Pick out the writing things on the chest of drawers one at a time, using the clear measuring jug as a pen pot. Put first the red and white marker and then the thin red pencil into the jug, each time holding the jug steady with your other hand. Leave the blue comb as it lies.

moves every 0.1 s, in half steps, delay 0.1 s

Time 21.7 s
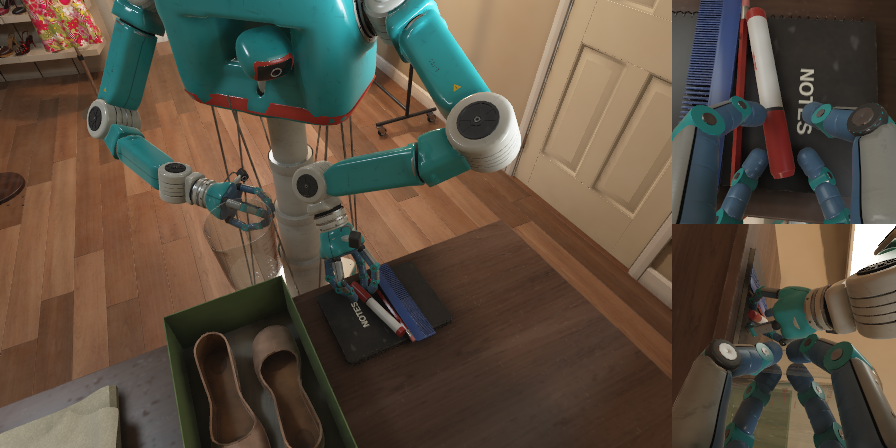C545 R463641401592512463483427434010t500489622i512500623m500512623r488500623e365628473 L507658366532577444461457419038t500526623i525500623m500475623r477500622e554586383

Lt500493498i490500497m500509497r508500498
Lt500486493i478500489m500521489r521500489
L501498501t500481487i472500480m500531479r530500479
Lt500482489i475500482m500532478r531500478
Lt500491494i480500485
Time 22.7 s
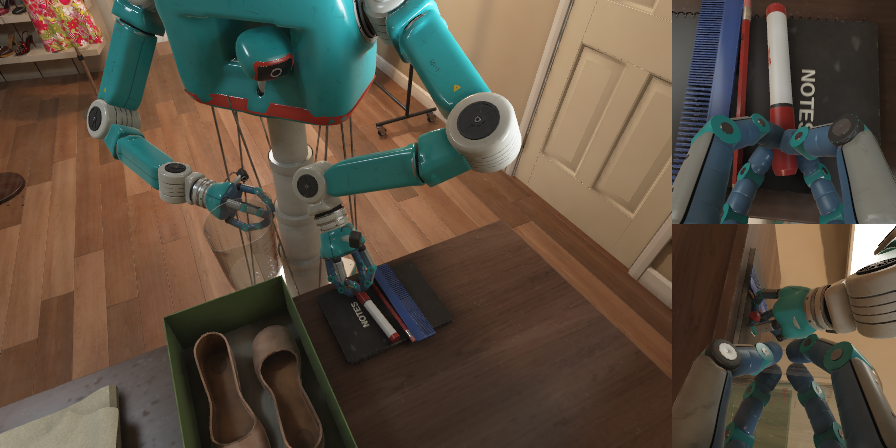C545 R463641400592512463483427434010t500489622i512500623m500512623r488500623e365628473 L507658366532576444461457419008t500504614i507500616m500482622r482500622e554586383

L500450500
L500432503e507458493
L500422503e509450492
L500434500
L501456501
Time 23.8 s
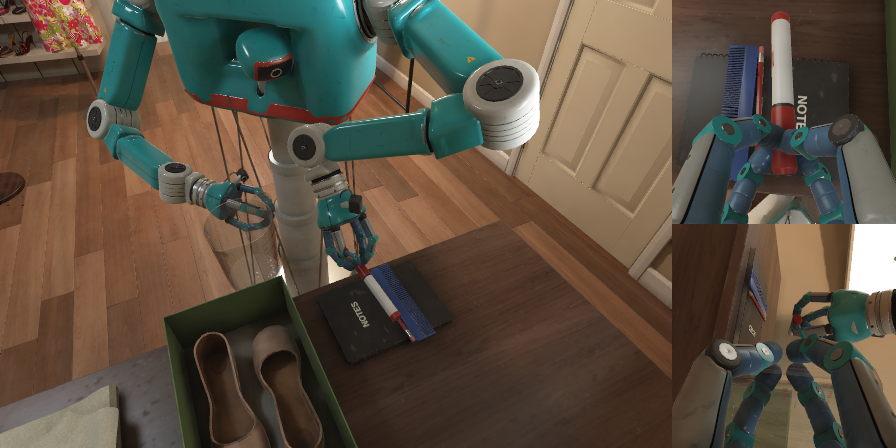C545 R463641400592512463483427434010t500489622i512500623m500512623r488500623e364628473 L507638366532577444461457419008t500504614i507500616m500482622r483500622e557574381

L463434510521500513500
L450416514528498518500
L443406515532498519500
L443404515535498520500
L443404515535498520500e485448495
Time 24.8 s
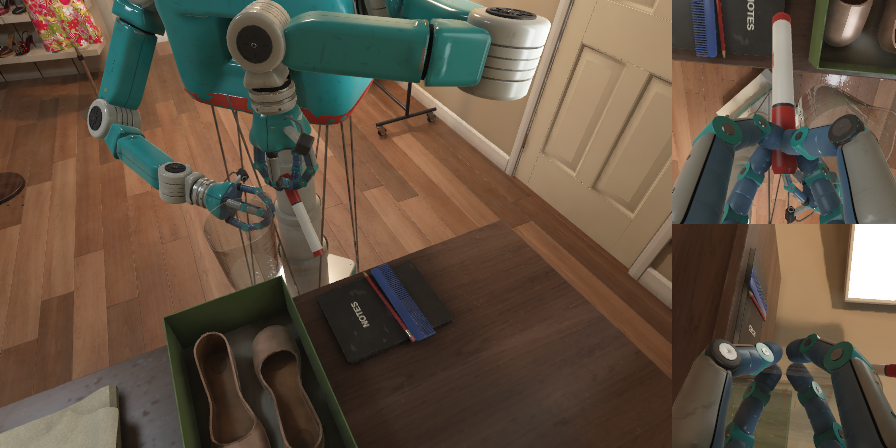C545 R463641401592512463483427434010t500489622i512500623m500512623r488500623e365628473 L479598374503600494471495404008t500504614i507500616m500482622r483500622e550554378

L413460524543498525500
L417474523540498525500
L433500519530498521500
L453528514522498515500
L474556508512500507500
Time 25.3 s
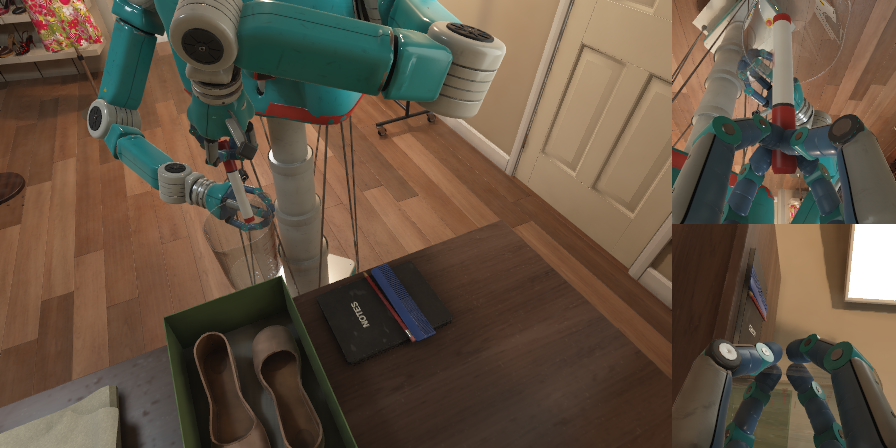C545 R463641400592512463483427434010t500489622i512500623m500512623r488500623e365628473 L456591381480593531470524408008t500504614i507500616m500482622r483500622e535561375

L489578505
L497586503
L497584503
L499566501
L500542503
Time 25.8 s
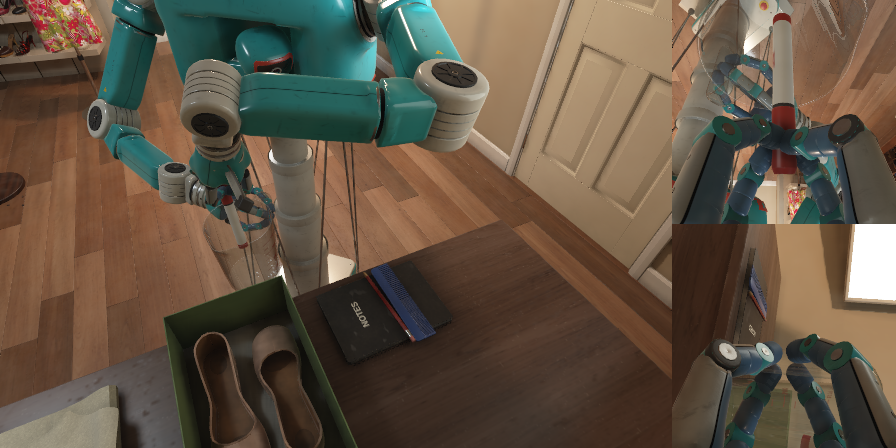C545 R463641400592512463483427434010t500489622i512500623m500512623r488500623e365628473 L453612381478591535470527409008t500504614i507500616m500482622r483500622e535572376

L500520503
hold
Rt500522484i468501475m501466472r533501474 L501498501
Ri468501475m501466472r533501474
Ri468501475m501466472r533501474 L501498501
Ri468501475m501466472r533501474 L501506501
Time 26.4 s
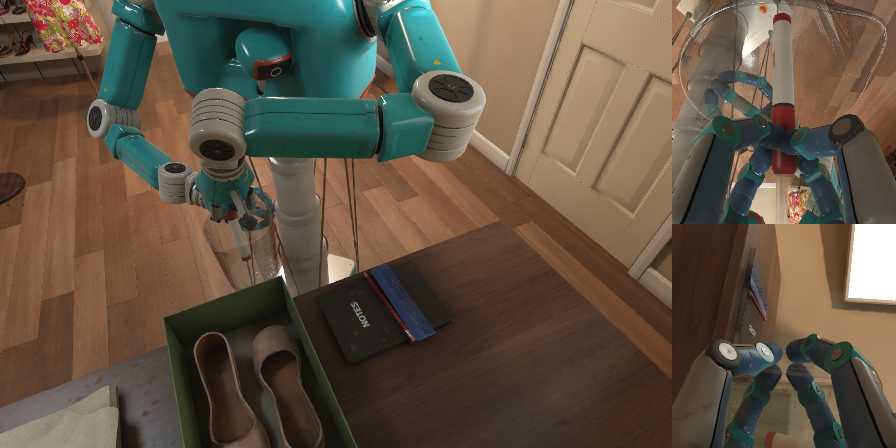C545 R463641400592512463483427434010t500489622i512500623m500512623r488500623e365628473 L453616381478591534470527409008t500504614i507500616m500482622r483500622e535574376

Ri468501475m501466472r533501474 L503518503
Ri468501475m501466472r533501474 L503534503
Ri468501475m501466472r533501474 L503542503500500503500
Ri468501475m501466472r533501474 L503538503
Ri468501475m501466472r533501474 L503528503500500500500
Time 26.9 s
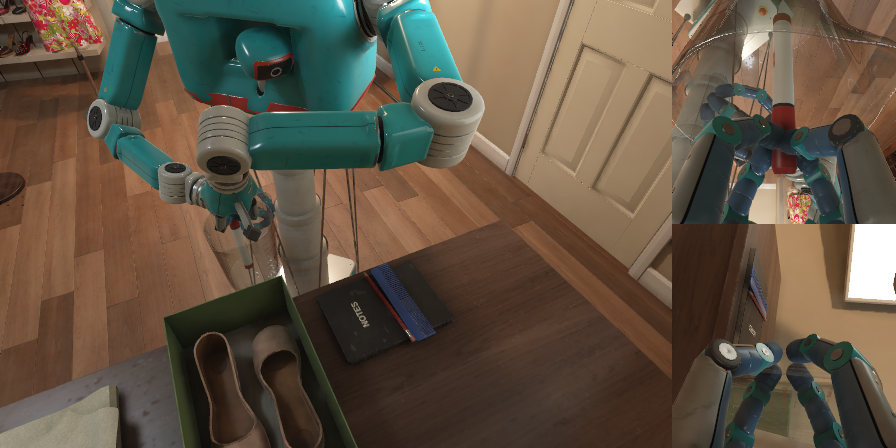C545 R463641400592512463483427434010t500489622i512500623m500512623r488500623e365628473 L453623381477591534470527409008t500504614i507500616m500482622r483500622e536578377

Ri468501475m501466472r533501474 L500518503
Ri468501475m501466472r533501474 L499510501
Ri468501475m501466472r533501474
Ri468501475m501466472r533501474
Ri468501475m501466472r533501474 L501498501
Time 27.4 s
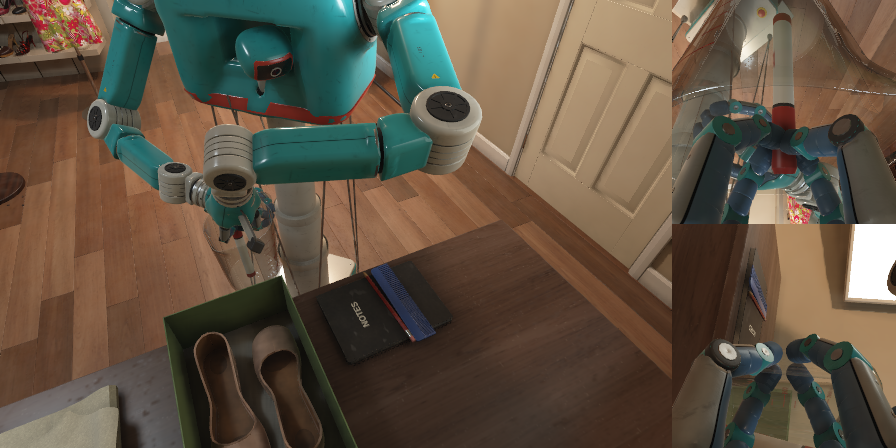C545 R463641400592512463483427434010t500489622i512500623m500512623r488500623e365628473 L453628381477591534470527409008t500504614i507500616m500482622r483500622e536580377

Ri468501475m501466472r533501474
Ri468501475m501466472r533501474 Li483500488m500530479r530500479
Ri468501475m502466472r533501474 Lt500501501i489500494m500523486r523500486
Ri468501475m502466472r533501474 L501496501t500510506i503500502m500509496r509500496
Ri468501475m502466472r533501474 L500490503t500516508i513500506m500498500r498500501
Ri468501475m502466472r533501474 L500482503t500514507i514500506m500497501r496500502
Ri468501475m502466472r533501474 L500468503m500497501
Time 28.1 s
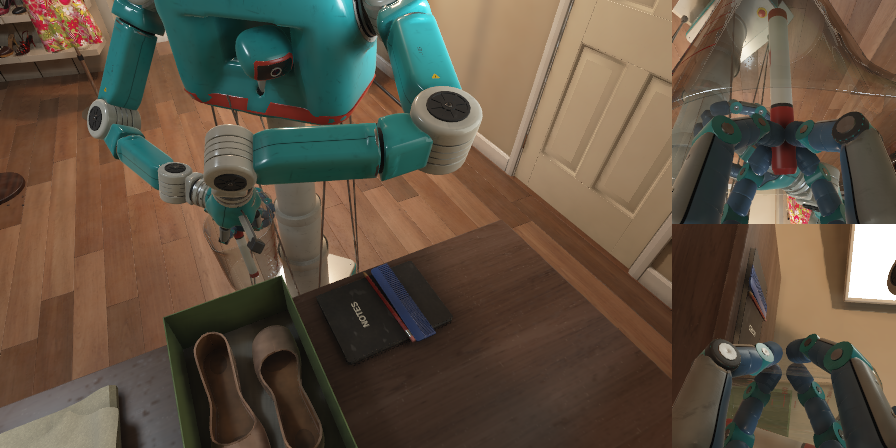C545 R463641400592512463483427434010t500489622i512500623m500512623r488500623e365628473 L453628381477591534470527409018t500513620i510500619m500481623r481500622e536580377

Ri468501475m502466471r533501474 L501452501r498500500
Ri468502475m502466471r533501474 L504434499r499500500
Ri468502475m502466471r533501474 L513426496499500499500r500500499
Ri468502475m502466471r533502474 L530440491492500494500m500501500r501500500
Ri468502475m502466471r533502474 L550462489483502491500
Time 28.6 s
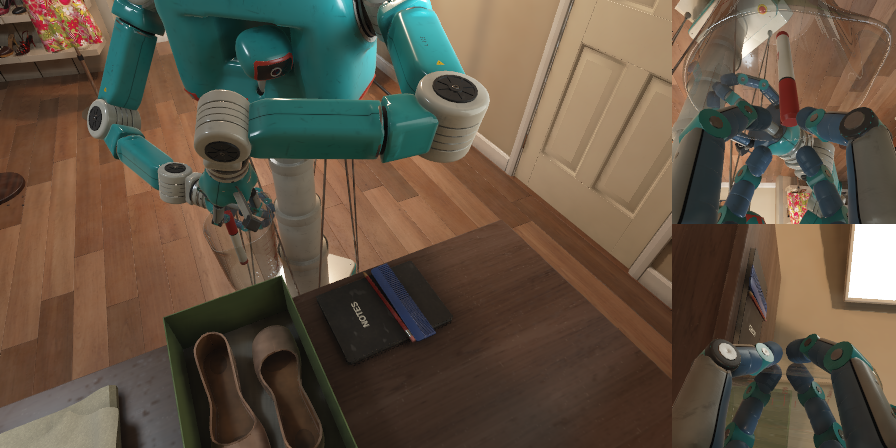C545 R463641400592512463483427434010t500489622i512500623m500512623r488500623e365628473 L454615381478591534470527408029t500521623i521500623m500478623r478500623e537573376

Ri468502475m502466471r533502474 L574488488476504486500
Ri468502475m502466471r533502474 L590504487469504482500
Ri468502476m502466472r533502474 L595516488468504481500
Ri468502476m502466472r533502474 L592522487468504481500
Ri468502475m502466471r533502474 L590534487467504479500
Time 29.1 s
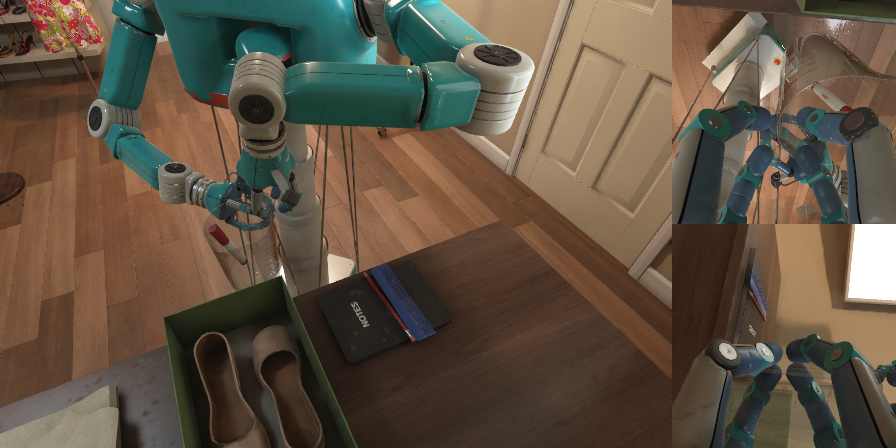C545 R463641400592512463483427434010t500489622i512500623m500512623r488500623e365628473 L474612376491599512470509405028t500521623i521500623m500479623r479500623e551565378

Ri468502475m502466471r533502474 L582544489465504478500
Ri468502475m502466471r533502474 L574554488465504478500
Ri468502475m502466471r533502474 L567562489465504480500
Ri468502475m502466471r533502474 L568570491465504480500
Ri468502475m502466471r533502474 L568572491465504478500
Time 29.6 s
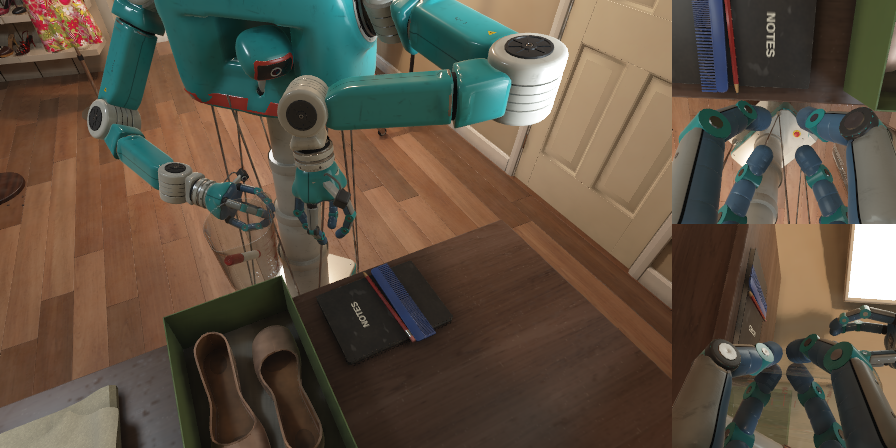C545 R463641400592512463483427434010t500489622i512500623m500512623r488500623e365628473 L496626372510598480466485407028t500521623i521500623m500479623r479500623e563566383

Ri468502475m502466471r533502474 L565570491465504478500
Ri468502475m502466471r533502474 L560566491465504480500
Ri468502475m502466471r533502474 L547550492472504485500
Ri468502475m502466471r533502474 L531532495482504489500
Ri468502475m502466471r533502474 L514514498
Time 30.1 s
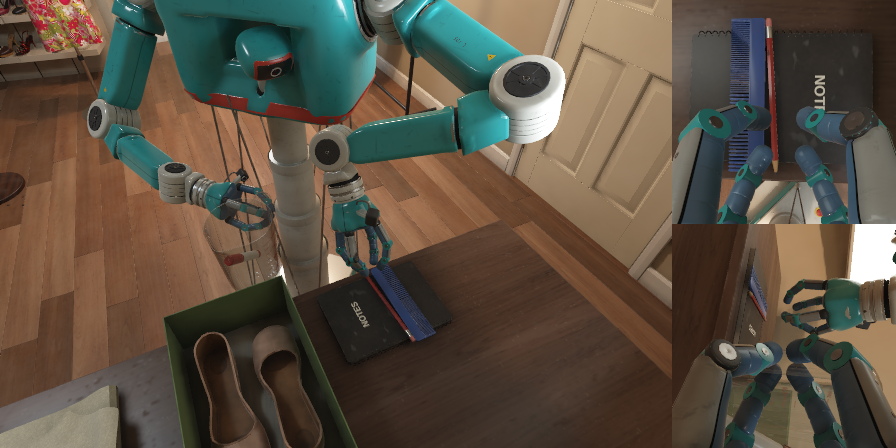C545 R463641400592512463483427434010t500489622i512500623m500512623r488500623e365628473 L512644368526584452458465416028t500521623i521500623m500479623r479500623e567576387

Ri468502475m502466471r533502474
Ri468502475m502466471r533502474
Ri468502475m502466471r533502474 L500498503
Ri468502475m502466471r533502474
Rt501521485i468502475m502466471r533502474
Rt501521485i468502475m502466471r533502474 L500504506500498500500t500498499i499500499m500502499r502500499
Ri468502475m502466471r533502474 L498516513500494500500t500494498i492500497m500508497r508500497
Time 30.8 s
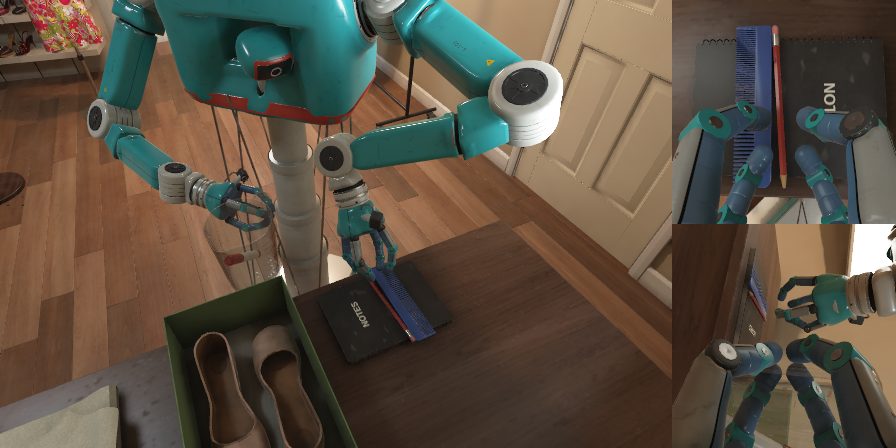C545 R463641400592512463483427434010t500489622i512500623m500512623r488500623e365628473 L514646368527582449457463418028t500521623i521500623m500479623r479500623e568577387

Ri468502475m502466471r533502474 L497530520499492499500t500497500i497500500m500504500r504500500
Ri468502475m502466471r533502474 L495542524499492499500t500497499i496500499m500505498r504500498
Ri468502475m502466471r533502474 L495546518500494500500t500492497i489500496m500512495r511500495e482534498
Ri468502475m502466471r533502474 L498538510t500499500i499500500m500501500r501500500e487526501
Rt501521485i468502475m502466471r533502474 L500526503t500496498i494500497m500506497r507500497e493516501
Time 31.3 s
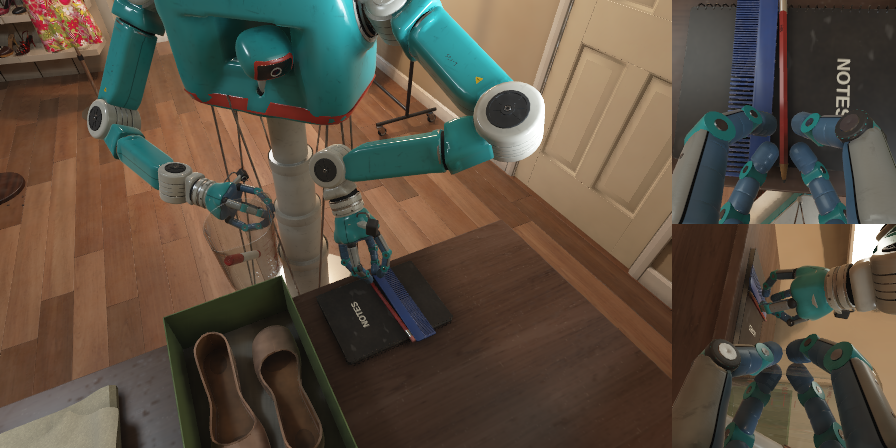C545 R463641400592512463483427434010t500489622i512500623m500512623r488500623e365628473 L513655372530582451461463415014t500515621i514500621m500487621r486500621e564585387

Rt501521485i468502475m502466471r533502474 L500516503t500504502i505500503m500493503r494500503
Rt501521485i468502475m502466471r533502474 L501508501i505500503m500494503r495500503
Rt501521485i468502475m502466471r533502474 Lm500491505r493500504
Rt501521485i468502475m502466471r533502474 Lm500489506
Rt501521485i468502475m502466471r533502474 Lm500487506
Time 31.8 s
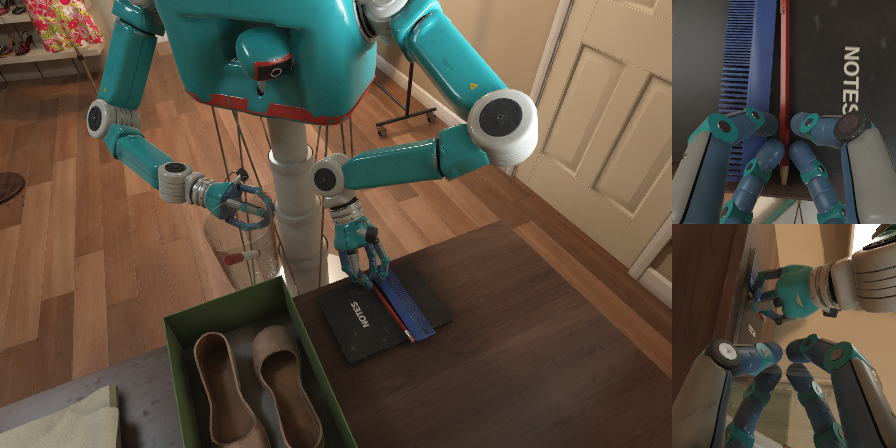C545 R463641401592512463483427434010t500489622i512500623m500512623r488500623e364628473 L513659373530582451462463415012t500516623i516500623m500491619r486500622e563587387

Rt501521485i468502475m502466471r532502474 Lm500486506
Rt501521485i468502475m502466471r532502474 Lm500485506r497500501
Rt501521485i468502475m502466471r532502474 Lm500490504
Rt501521485i468502475m502466471r532502474 Lm500490504r495500502
Rt501521485i468502475m502466471r532502474 L501500501t500502500i502500500m500488504r493500502
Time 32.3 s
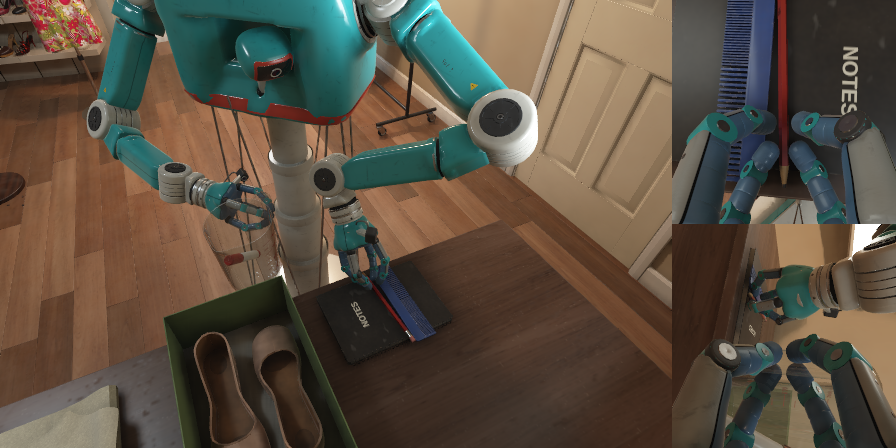C545 R463641401592512463483427434010t500489622i512500623m500512623r488500623e365628473 L513659372530582451462463415017t500517623i517500623m500486622r486500622e563587387

Rt501521485i468502475m502466471r532502474 L500492500m500487504r492500502
Rt501521485i468502475m502466471r532502474 L496486498i501500500m500487504
Rt501521485i468502475m502466471r532502474 L494490497499496501500m500492502r496500501
Rt501521485i468502475m502466471r532502474 L490498495499494501500m500497501r501500500
Rt501521485i468502475m502466471r532502474 L488500493499494501500m500503499r503500499
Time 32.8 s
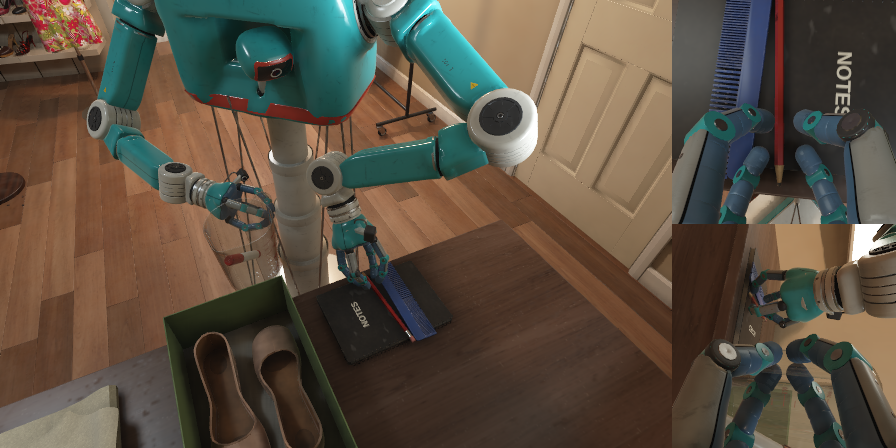C545 R463641401592512463483427434010t500489622i512500623m500512623r488500623e365628473 L512658372531582451463463415030t500519623i518500623m500475625r479500624e562586386

Rt501521485i468502475m502466471r532502474 L485500492498492504500m500504499
Rt501521485i468502475m502466471r532502474 L489500494498490504500m500504499
Rt501521485i468502475m502466471r532502474 L496498498499492501500m500504499
Rt501521485i468502475m502466471r532502474 L501498501m500503499
Rt501521485i468502475m502466471r532502474 L506502503499498501500
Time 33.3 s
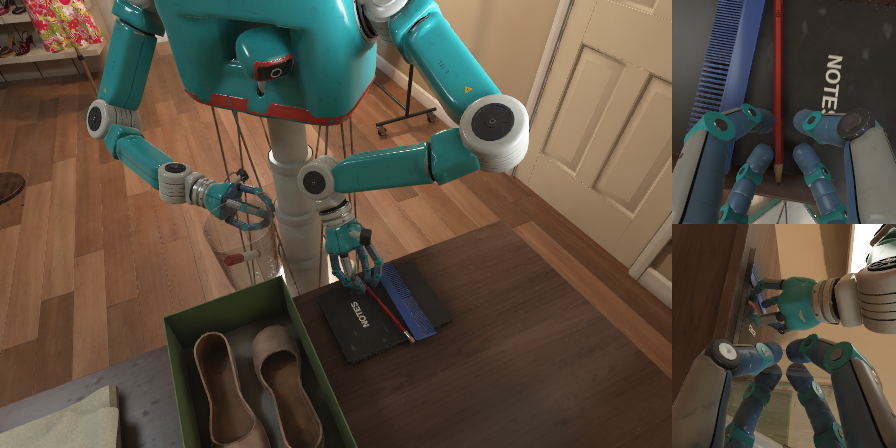C545 R463641400592512463483427434010t500489622i512500623m500512623r488500623e365628473 L510658370533582453470462413025t500519623i518500623m500480624r481500623e559588386

Rt501521485i468502475m502466471r532502474 L506506503
Rt501521485i468502475m502466471r532502474 L503506503
Rt501521485i468502475m502466471r532502474
Rt501521485i468502475m502466471r532502474
Rt501521485i468502475m502466471r532502474 Lr498500501
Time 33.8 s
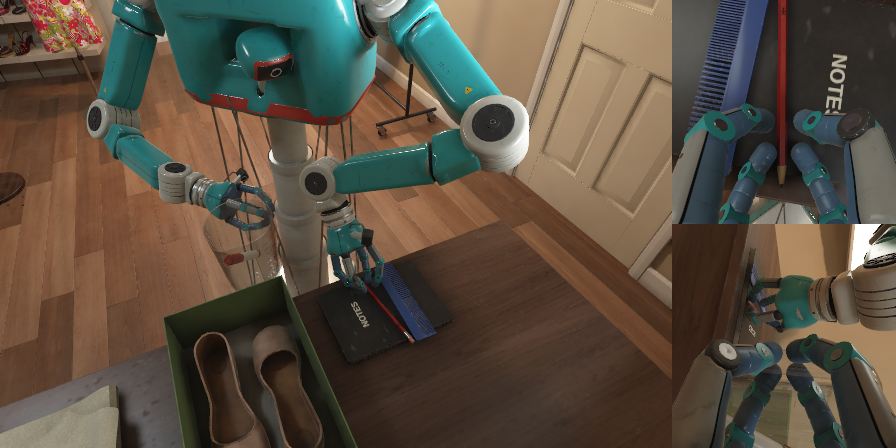C545 R463641401592512463483427434010t500489622i512500623m500512623r488500623e364628473 L510659371532582452471461413022t500519623i518500623m500483623r483500622e560589386

Rt501521485i468502475m502466471r532502475
Rt501521485i468502475m502466471r532502475 Lt500496500i495500500m500504500r503500501
Rt501521485i468502475m502466471r532502474
Rt501521485i468502475m502466471r532502474 Lt500496501i495500500r503500501
Rt501521485i468502475m502466471r532502475 Lt500496501i494500500m500504501r504500501
Rt501521485i468502475m502466471r532502475 Lt500495500i495500500m500504501r504500501
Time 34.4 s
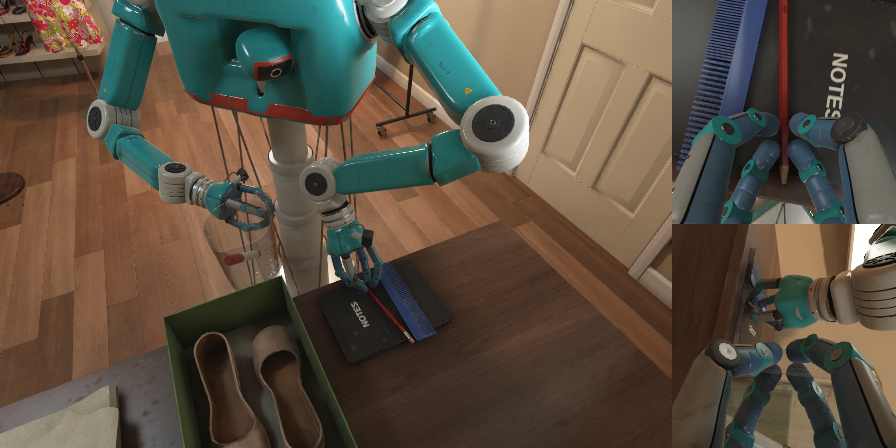C545 R463641400592512463483427434010t500489622i512500623m500512623r488500623e365628473 L510659371532582452471461413014t500514623i513500623m500487623r488500623e560589386

Rt501521485i468502475m502466471r532502475 Lt500494499i494500499m500504500r499500500
Rt501521485i468502475m502466471r532502475 Lt500494500i494500500m500506500
Rt501521485i468502475m502466471r532502475 Lt500495500i494500500m500506500
Rt501521485i468502475m502466471r532502475 Lt500495500i495500500m500506499
Rt501521485i468502475m502466471r532502475 Lt500497499i496500498m500504498r502500500
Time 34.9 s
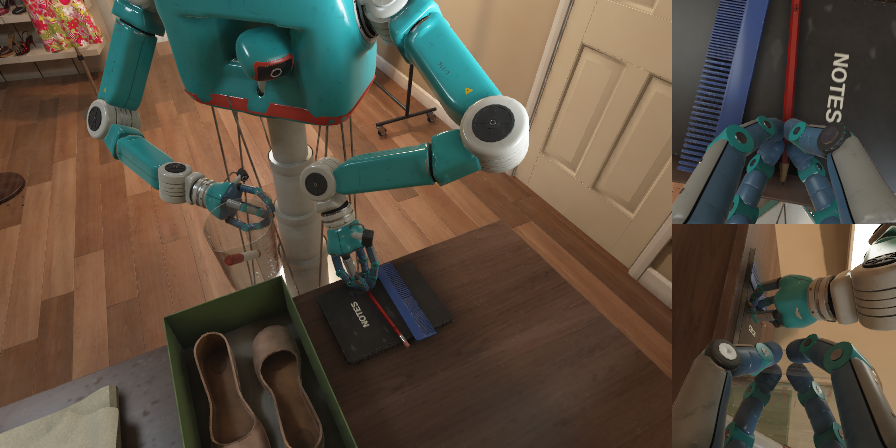C545 R463641401592512463483427434010t500489622i512500623m500512623r488500623e365628473 L510659371532582453471461413003t500508624i507500625m500491624r488500623e560589386

Rt501521485i468502475m502466471r532502475 L501498499t500495497i492500495m500508496r507500498
Rt501521485i468502475m502466471r532502475 L501492499t500494497i491500495
Rt501521485i468502475m502466471r532502475 L501482501t500495497m500508496
Rt501521485i468502475m502466471r532502475 L500462503i492500496
Rt501521485i468502475m502466471r532502475 L500448503
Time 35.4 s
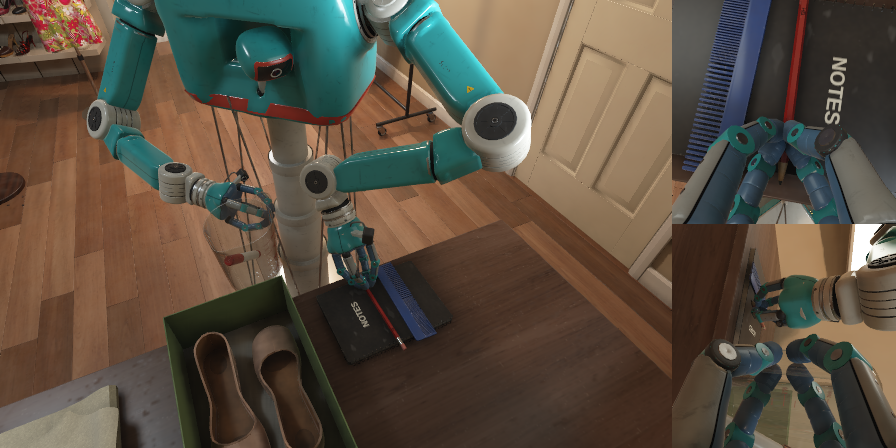C545 R463641400592512463483427434010t500489622i512500623m500512623r488500623e364628473 L510657371532582453471461413001t500506624i507500624m500492624r489500623e560588386

Rt501521485i468502475m502466471r532502475 L500446500i493500496
Rt501521485i468502475m502466471r532502475 L500456500
Rt501521485i468502475m502466471r532502475 L501474501t500496497
Rt501521485i468502475m502466471r532502475
Ri468502475m502466471r532502475
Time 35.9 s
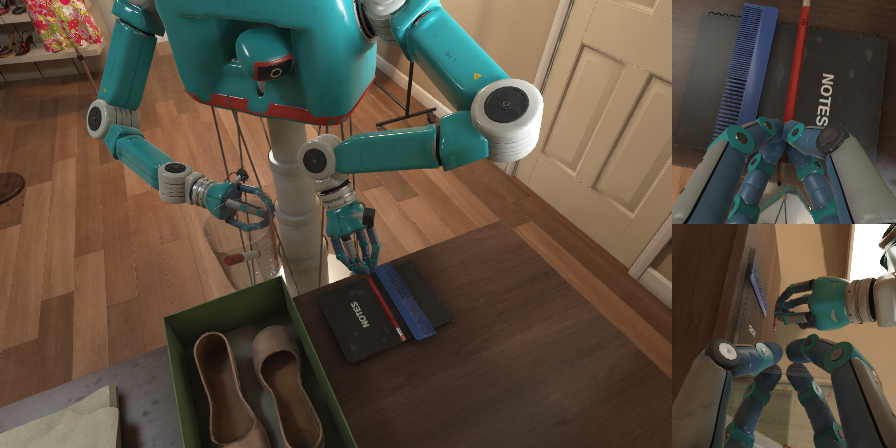C545 R463641400592512463483427434010t500489622i512500623m500512623r488500623e364628473 L510647371532582453471461413001t500506623i507500624m500492624r489500623e562583385

Ri468502475m502466471r532502475 Lt500496498
Ri468502475m502465471r532502475 L497494503501500499500t500497498i494500497
Ri468502475m502465471r532502475 L493480504506502500500
Ri468502475m502465471r532502475 L483460505511508500500
Ri468502475m502465471r532502475 L471434510518512499500e488454484
Ri468502475m502465471r532502475 L461412511523516498500e475426477
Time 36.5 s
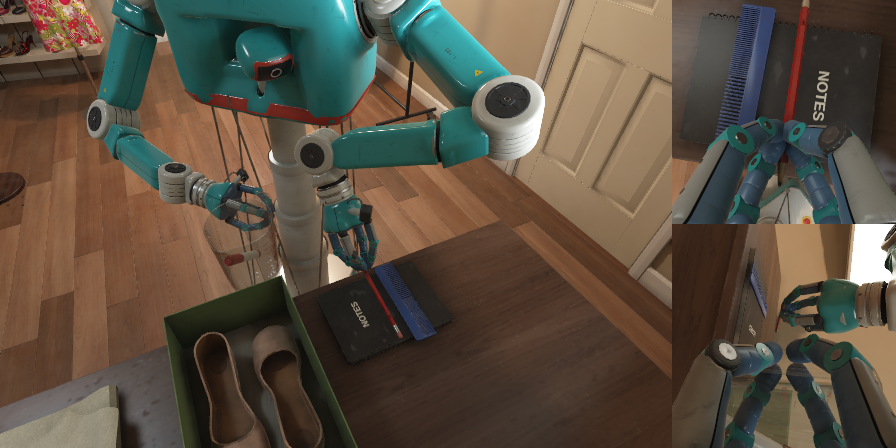C545 R463641400592512463483427434010t500489622i512500623m500512623r488500623e364628473 L509643371531584455468465412001t500507623i507500624m500492624r489500623e561580384

Ri468502475m502465471r532502475 L457404513526518498500e474418478
Ri468502475m502465471r532502475 L458404514528518498500e472418482
Ri468502475m502465471r532502475 L460404513528516498500t500497498i495500497e471422489
Ri468502475m502465471r532502475 L459404511528516498500e469418493
Ri468502475m502465471r532502475 L456406514528518498500e466426496
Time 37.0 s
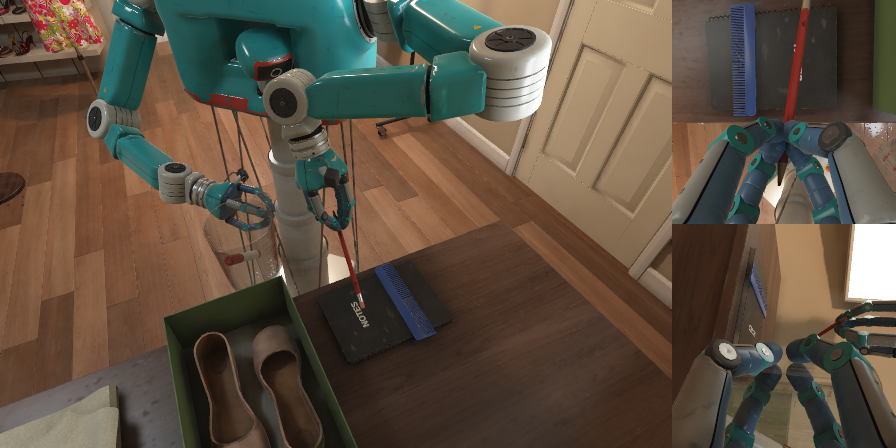C545 R463641400592512463483427434010t500489622i512500623m500512623r488500623e365628473 L496617375527593474453489413001t500507623i507500624m500492624r489500623e553555379

Ri468502475m502465471r532502475 L456406514528518498500e465428500
Ri468502475m502465471r532502475 L454410515530518500500e458438501
Ri467502475m502465471r532502475 L447418517533520500500e450440503
Ri467502475m502465471r532502475 L436428519537522498500e438448501
Rt501521485i467502474m502465470r532502474 L427438522538524497500e424456500
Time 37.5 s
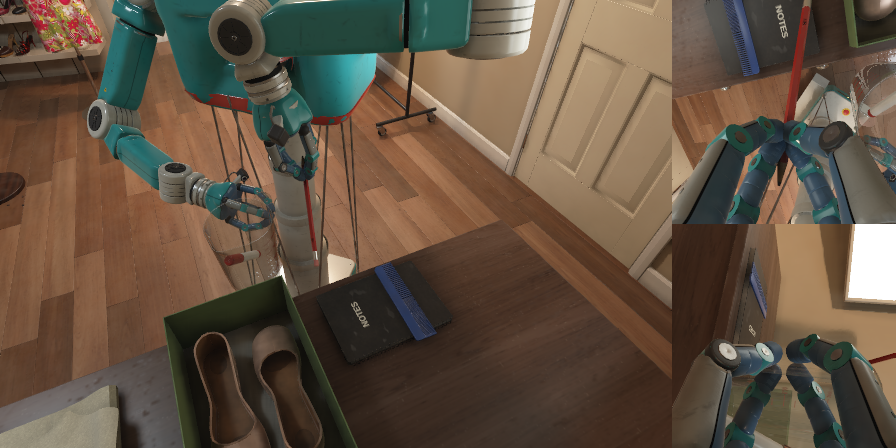C545 R463641400592512463483427434010t500489622i512500623m500512623r488500623e365628473 L485595379525597493439510421001t500507622i507500624m500492624r489500623e544541379

Rt501521485i467502474m502465470r532502474 L423448523541526497500t500498498e412464503
Rt501521485i467502474m502465470r532502474 L424460522540526498500i495500497e414476504
Rt501521485i467502474m502465470r532502475 L433478519534524498500e422492504
Rt501521485i467502474m502465470r532502475 L449502515527518499500e438502504
Rt501521485i467502474m502465470r532502475 L469534507517510501500e459518497
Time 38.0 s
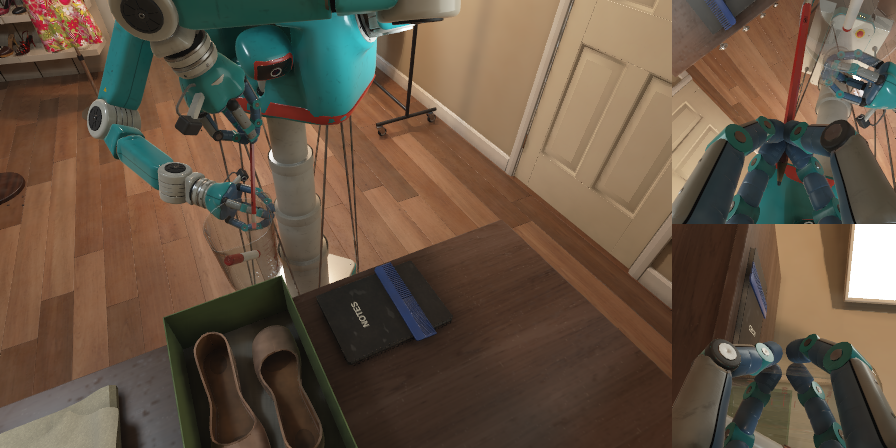C545 R463641400592512463483427434010t500489622i512500623m500512623r488500623e365628473 L465584385529593521424536446001t500507622i507500623m500492624r489500623e522533380

Rt501521485i467502474m502465470r532502475 L484556501508506500500
Rt501521485i467502474m502465470r532502475 L496574496
Rt501521485i467502474m502465470r532502475 L500582494
Rt501521485i467502474m502465470r532502475 L502584496
Rt501521485i467502474m502465470r532502475 L503582494
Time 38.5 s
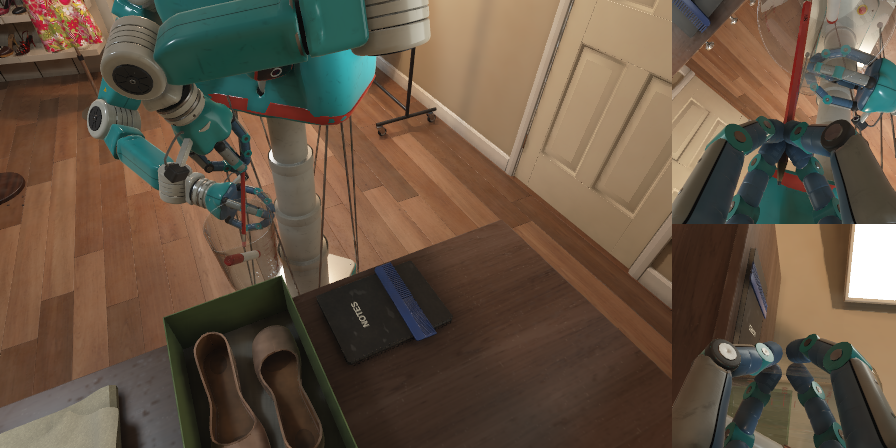C545 R463641400592512463483427434010t500489622i512500623m500512623r488500623e365628473 L460599384531591528421541454001t500507622i507500623m500492624r489500623e515541378

Rt501521485i467502474m502465470r532502475 L503580494i496500498
Rt501521485i467502474m502465470r532502475 L502572496
Rt501521485i467502474m502465470r532502475 L500552497
Rt501521485i467502474m502465470r532502475 L500534500
Rt501521485i467502474m502465470r532502475 L501518501
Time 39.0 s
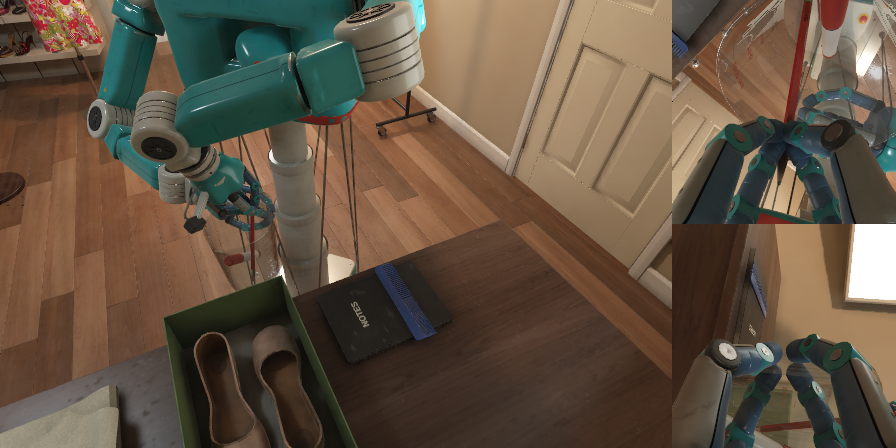C545 R463641400592512463483427434010t500489622i512500623m500512623r488500623e365628473 L460620383531591528421541454001t500507622i507500623m500492624r489500623e514552376

Rt501521485i467502474m502465470r532502475 L501510501
Rt501521485i467502474m502465470r532502475
Rt501521485i467502474m502465470r532502475
Rt501521486i467502474m502465470r532502475
Rt501521486i467502474m502465470r532502475
